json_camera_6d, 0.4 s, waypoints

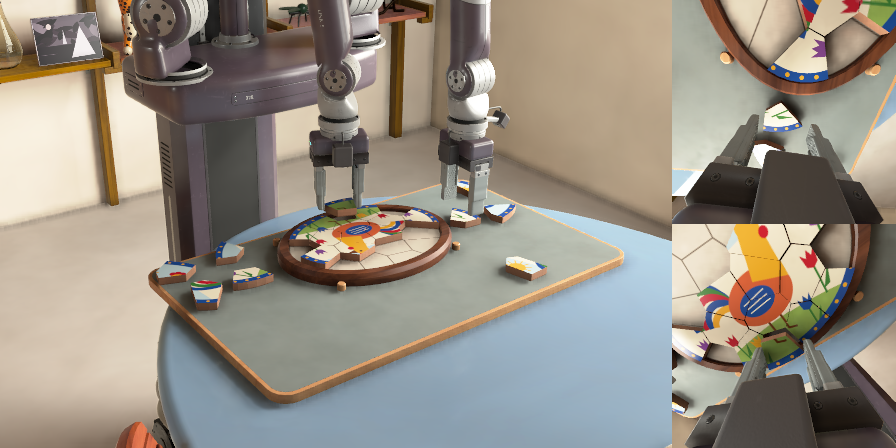R 5 -42 1537, 0 90 43, -99 7 -15, 54. L 224 -43 1567, 0 91 42, -48 -37 79, 69. Base. Camera 688, 0 -90 -43
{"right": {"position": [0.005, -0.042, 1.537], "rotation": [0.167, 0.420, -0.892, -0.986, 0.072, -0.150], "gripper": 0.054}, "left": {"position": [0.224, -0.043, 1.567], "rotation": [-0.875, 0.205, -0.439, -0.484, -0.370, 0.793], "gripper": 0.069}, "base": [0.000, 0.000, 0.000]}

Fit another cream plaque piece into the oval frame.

{"right": {"position": [0.003, -0.042, 1.536], "rotation": [0.167, 0.420, -0.892, -0.986, 0.072, -0.150], "gripper": 0.045}, "left": {"position": [0.223, -0.043, 1.566], "rotation": [-0.875, 0.205, -0.439, -0.484, -0.370, 0.793], "gripper": 0.069}, "base": [0.000, 0.000, 0.000]}
